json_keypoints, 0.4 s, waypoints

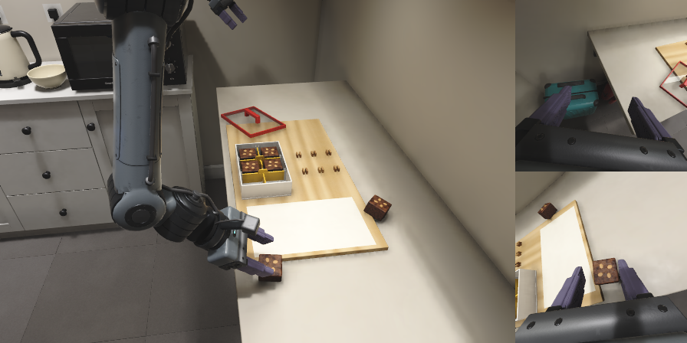R 128 -607 75, 68 -11 -72, -45 -84 -30, 55. L 523 386 221, 49 -54 -68, -74 -67 0, 94. Base. Camera -89 -1013 626, 36 71 -61, 89 -45 0
{"right": {"points": [45.6, -594.0, 161.1, 144.7, -575.8, 85.8, 110.6, -639.2, 63.4]}, "left": {"points": [464.1, 450.3, 303.2, 481.1, 347.1, 221.2, 565.2, 424.1, 221.1]}, "base": [0.0, 0.0, 0.000]}

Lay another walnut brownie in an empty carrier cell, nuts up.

{"right": {"points": [45.8, -596.7, 156.5, 144.8, -579.0, 81.0, 110.5, -642.3, 58.9]}, "left": {"points": [464.5, 450.4, 303.0, 481.4, 347.3, 221.1, 565.6, 424.2, 220.9]}, "base": [0.0, -0.1, 0.000]}
